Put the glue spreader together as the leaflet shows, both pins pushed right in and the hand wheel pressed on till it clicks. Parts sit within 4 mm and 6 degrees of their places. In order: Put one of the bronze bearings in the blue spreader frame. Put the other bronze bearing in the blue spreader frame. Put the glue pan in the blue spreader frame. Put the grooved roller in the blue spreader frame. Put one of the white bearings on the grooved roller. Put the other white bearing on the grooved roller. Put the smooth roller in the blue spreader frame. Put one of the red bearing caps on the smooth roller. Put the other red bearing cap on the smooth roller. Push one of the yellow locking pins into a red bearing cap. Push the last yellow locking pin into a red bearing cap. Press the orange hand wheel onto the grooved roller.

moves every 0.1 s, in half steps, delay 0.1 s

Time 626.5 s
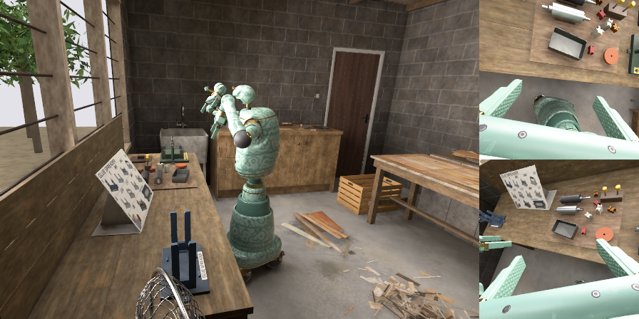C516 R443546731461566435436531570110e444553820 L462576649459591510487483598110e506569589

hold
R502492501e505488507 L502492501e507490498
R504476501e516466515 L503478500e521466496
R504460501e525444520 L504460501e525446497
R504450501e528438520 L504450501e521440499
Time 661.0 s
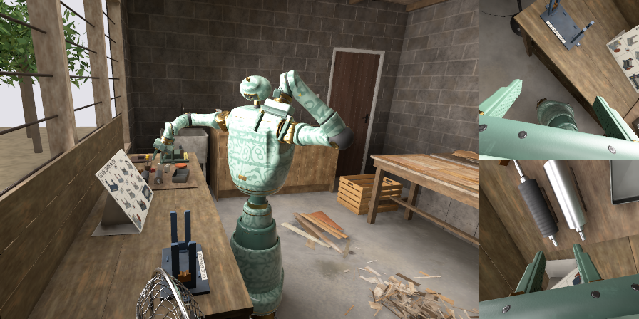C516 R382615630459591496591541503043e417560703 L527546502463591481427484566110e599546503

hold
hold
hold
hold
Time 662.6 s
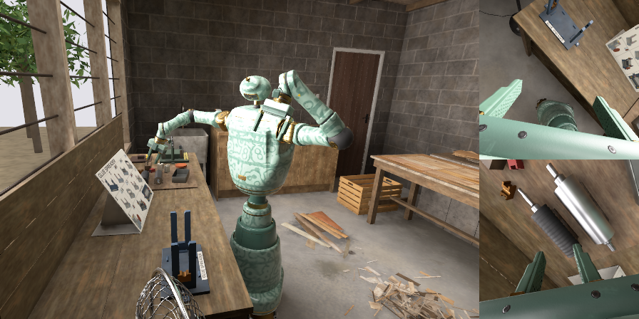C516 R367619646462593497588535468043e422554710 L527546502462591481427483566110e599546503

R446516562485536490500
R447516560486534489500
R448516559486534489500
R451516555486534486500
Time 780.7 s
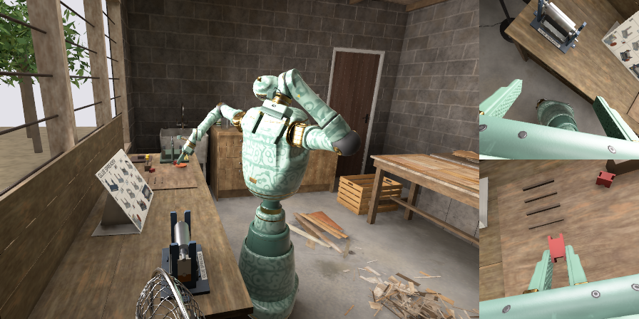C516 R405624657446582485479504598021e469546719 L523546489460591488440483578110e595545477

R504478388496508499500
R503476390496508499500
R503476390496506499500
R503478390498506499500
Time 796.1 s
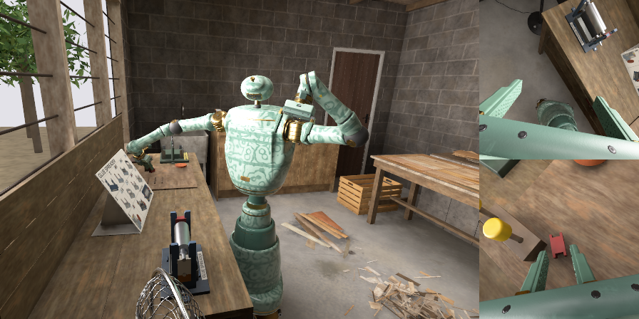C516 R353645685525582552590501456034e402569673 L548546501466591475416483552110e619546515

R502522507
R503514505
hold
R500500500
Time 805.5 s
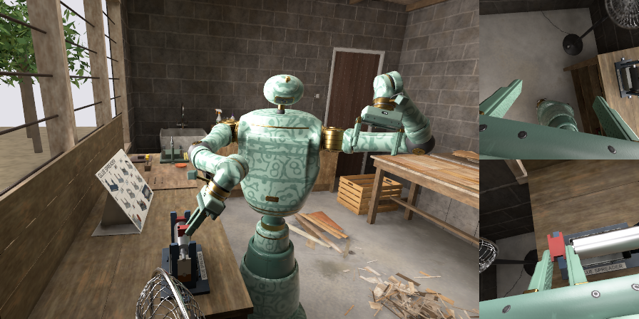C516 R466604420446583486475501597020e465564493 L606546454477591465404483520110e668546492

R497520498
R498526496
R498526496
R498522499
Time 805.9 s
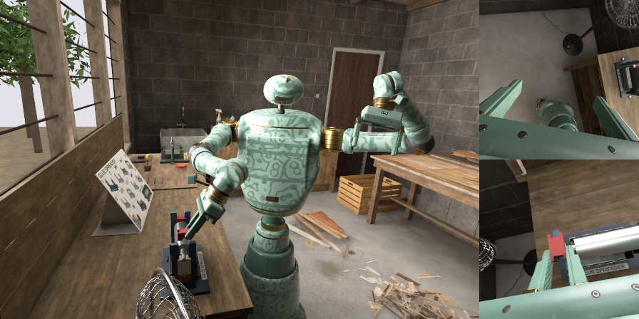C516 R465608420446583486476500597021e466566493 L606546454477591465404483520110e668546492

R500522500
R502530501501500498500
R502538501
R503542502
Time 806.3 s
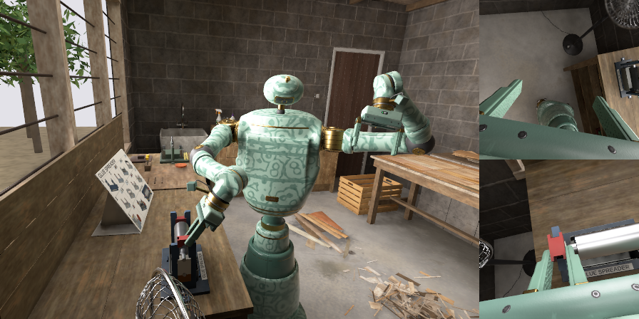C516 R465613419446583486476500597021e467568493 L606546454477591465404483520110e668546492

R504538501
R504532501
R504522501
R504512501
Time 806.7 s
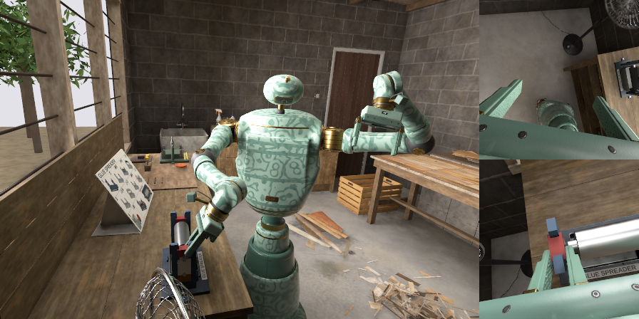C516 R465621420446583487476500597021e468572494 L606546454477591465404483520110e668546492

hold
hold
hold
R502498501500500500500
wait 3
R502498501500500500510
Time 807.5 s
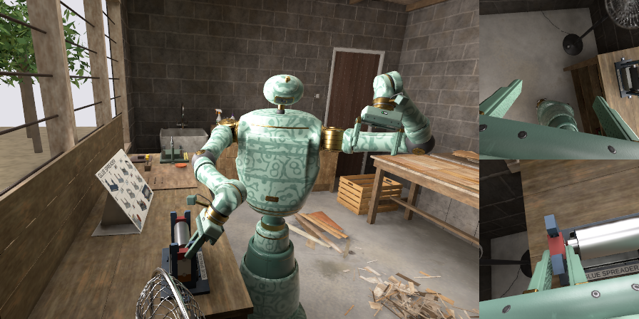C516 R465622420446583486476500597021e468572494 L606546454477591465404483520110e668546492

R504498501500500500509
hold
hold
hold
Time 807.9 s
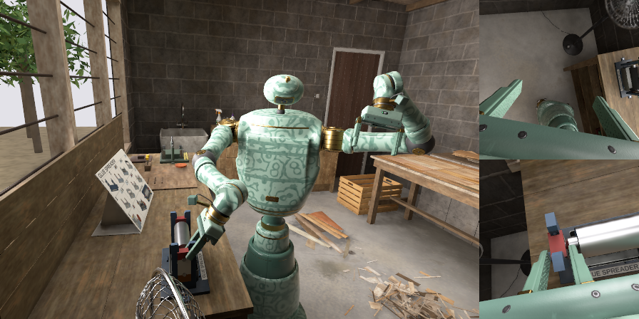C516 R466622420446583486476500597030e469572494 L606546454477591465404483520110e668546492

hold
R500490503
R502468501
R499442502498500499500
R495416506497502498500
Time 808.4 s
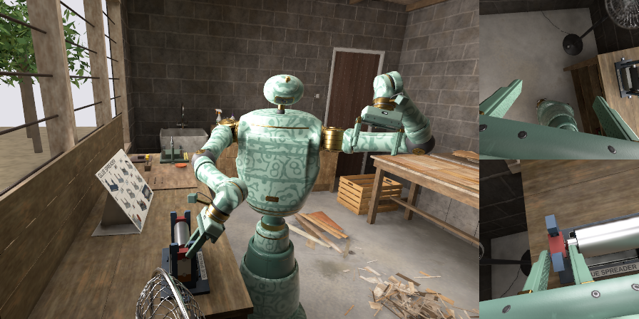C516 R466620420446583486476500597030e468572494 L606546454477591465404483520110e668546492

R486412517492508494514
R474436530486516489500
R460464540480522484500
R454486545477526481500
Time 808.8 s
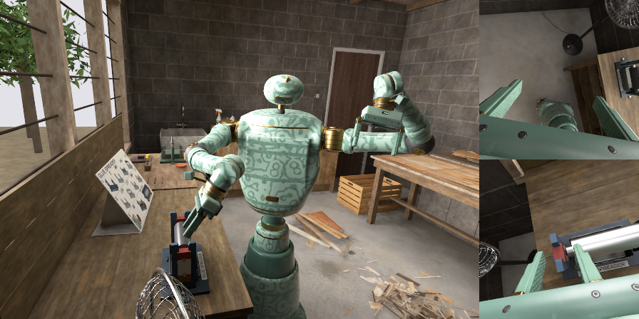C516 R462603424449585483483509598044e455566497 L606546454477591465404483520110e668546492

R454498548477526481500
R457502548478526483500
R457500548477526481500
R454500548478528480500
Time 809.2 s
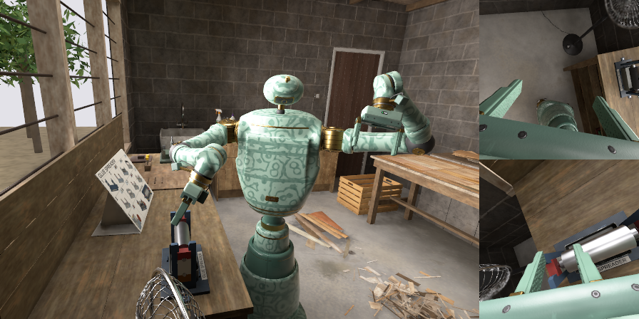C516 R454602432456587478501525597044e443568505 L606546454477591465404483520110e668546492

R453500549479528481500
R452500551480528484500
R450500550480530487500
R448498553480532487500
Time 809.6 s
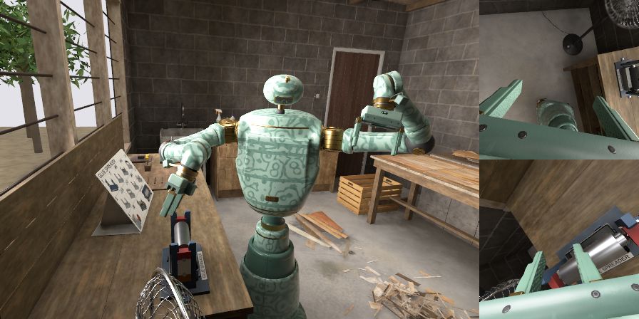C516 R444601442462588472523538590044e430569517 L606546454477591465404483521110e668546492

R446498554483532486500
R445496556483534489500
R444496558486536492500
R443498559488536493500
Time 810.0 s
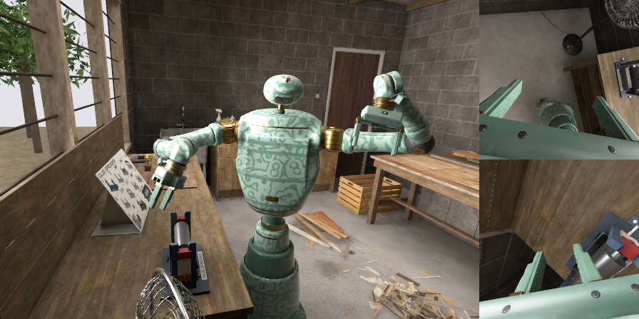C516 R433601453463588469546546575044e420569531 L606546454477591465404483520110e668546492

R441498558489536494500
R440496559491538495500
R441496561492538497500
R443498562494538498500
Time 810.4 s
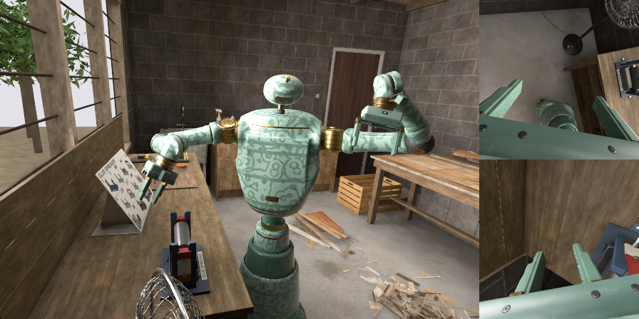C516 R421600465459587472566550556044e414566544 L606546454477591465404483520110e668546492

R444498560497538498500
R445496559497538498500
R450496553497534498500
R461498543497526498500
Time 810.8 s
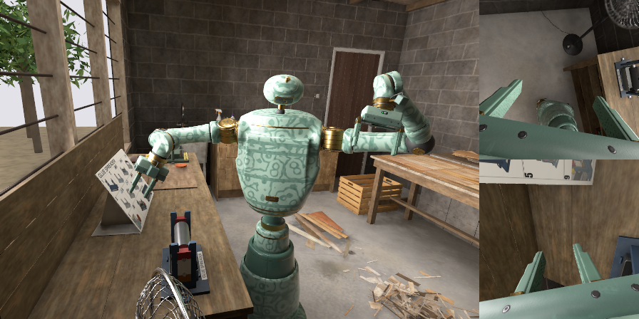C516 R408599478454587482581550531044e411562557 L606546454477591465404483520110e668546492

R475498528498516499500
R487498513500508500500
hold
hold
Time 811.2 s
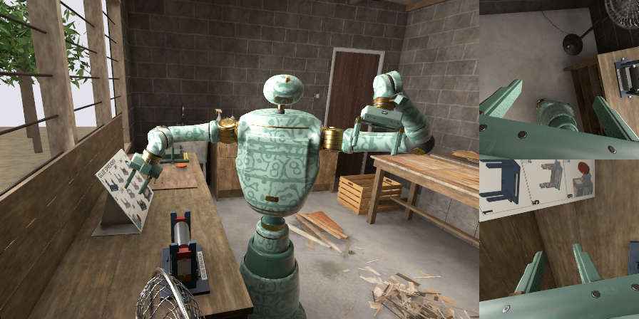C516 R403599483453587486584549522044e411561560 L606546455477591465404483520110e668546492

hold
B498499497
B490496487
B478491471
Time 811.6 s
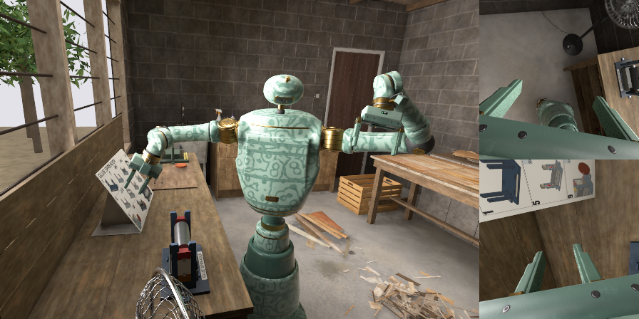C516 R402599484453587486584549522044e410561563 L605546454477591465404483521110e667546492

B466486455
B458483445
B454483441
B457484444
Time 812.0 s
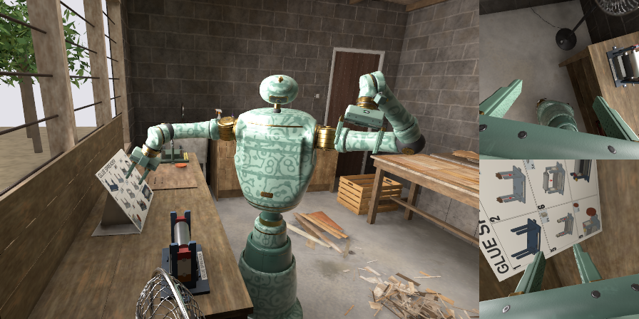C516 R391599520451587493586549511044e410561600 L588546464472591468407484534110e653546493

B464486453
B475490467
B488495484
B493495489
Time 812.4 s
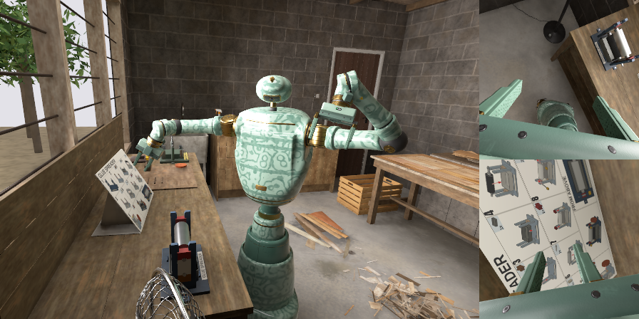C516 R385599553451587498587549500044e412561624 L575546475469591471412484544110e644546494

B488491482
B478484467
B470479455
B465475448
